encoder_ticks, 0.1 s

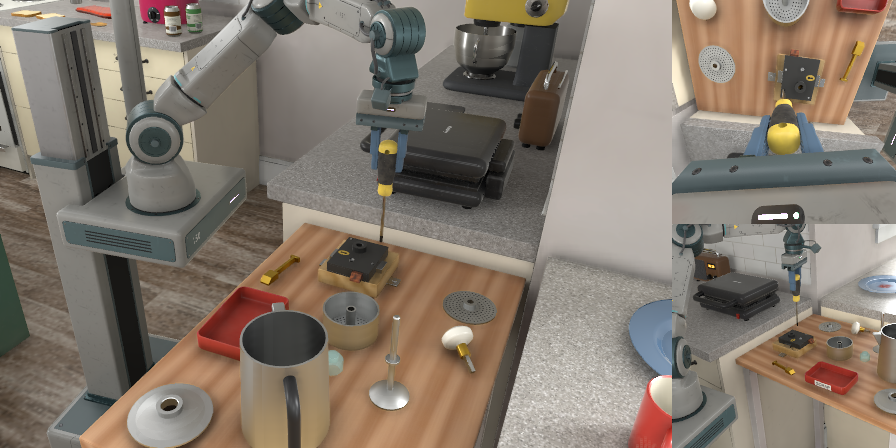R joints -30 45 -76 81 44 88 43, 584 -112 1080, -1 4 -100, -100 -5 1, 31. Torso joints 482. Base. Camera 737 -1060 1493, -22 84 -49, 96 26 3
1706,2555,1182,2973,2551,3054,2540,31,482,0,0,2048

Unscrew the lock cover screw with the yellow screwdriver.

1683,2583,1103,3017,2590,3065,2795,22,483,0,0,2048
